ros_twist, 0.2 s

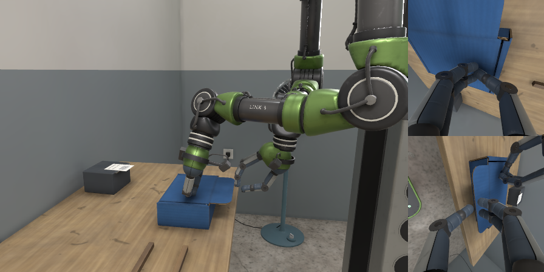R 263 21 95, 72 -1 -69, 69 0 72, 8, tips 0 -13 146, 12 11 147, -12 12 147. L 402 68 85, 24 -35 -91, 9 94 -34, 0, tips 0 4 144, 12 -5 146, -12 -4 146. Base. Camera 248 768 396, 16 -96 -22, -99 -16 0

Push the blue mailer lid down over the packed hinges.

right_twist: {linear: {x: 0.005, y: -0.002, z: -0.003}, angular: {x: 0.00, y: 0.00, z: 0.00}}
right_gripper: {position: 0.008}
right_thumb: {thumb_x: 0.000, thumb_y: 0.000, thumb_z: 0.000}
right_index: {index_x: 0.000, index_y: 0.000, index_z: 0.000}
right_middle: {middle_x: 0.000, middle_y: 0.000, middle_z: 0.000}
left_twist: {linear: {x: 0.000, y: 0.000, z: 0.000}, angular: {x: 0.00, y: 0.00, z: 0.00}}
left_gripper: {position: 0.000}
left_thumb: {thumb_x: 0.000, thumb_y: 0.000, thumb_z: 0.000}
left_index: {index_x: 0.000, index_y: 0.000, index_z: 0.000}
left_middle: {middle_x: 0.000, middle_y: 0.000, middle_z: 0.000}
cmd_vel: {linear: {x: 0.000, y: 0.000}, angular: {z: 0.00}}
